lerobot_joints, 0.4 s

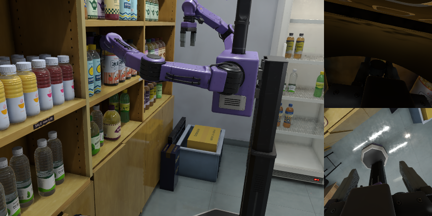R joints 162 62 61 111 73 147 -170, 349 -274 1261, 0 0 -100, -34 -94 0, 94. L joints 97 23 97 63 0 52 -120, 823 145 1277, 100 4 -1, 4 -100 0, 34. Torso joints 763. Base. Camera 7 1291 1383, 28 -91 -31, -95 -31 4
{"right_j1.pos": 161.6, "right_j2.pos": 61.9, "right_j3.pos": 61.0, "right_j4.pos": 111.0, "right_j5.pos": 73.2, "right_j6.pos": 147.2, "right_j7.pos": -170.2, "right_grip.pos": 100, "left_j1.pos": 96.6, "left_j2.pos": 22.6, "left_j3.pos": 97.1, "left_j4.pos": 63.3, "left_j5.pos": -0.2, "left_j6.pos": 52.2, "left_j7.pos": -120.4, "left_grip.pos": 36, "t1.pos": 762.8, "forward.pos": 0.0, "left.pos": 0.0, "turn_left.pos": 0.0}

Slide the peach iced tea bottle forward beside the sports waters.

{"right_j1.pos": 161.9, "right_j2.pos": 62.2, "right_j3.pos": 61.0, "right_j4.pos": 111.4, "right_j5.pos": 73.2, "right_j6.pos": 147.4, "right_j7.pos": -170.2, "right_grip.pos": 100, "left_j1.pos": 97.1, "left_j2.pos": 23.1, "left_j3.pos": 97.1, "left_j4.pos": 64.4, "left_j5.pos": -0.5, "left_j6.pos": 52.9, "left_j7.pos": -120.4, "left_grip.pos": 25, "t1.pos": 763.2, "forward.pos": 0.0, "left.pos": 0.0, "turn_left.pos": 0.0}
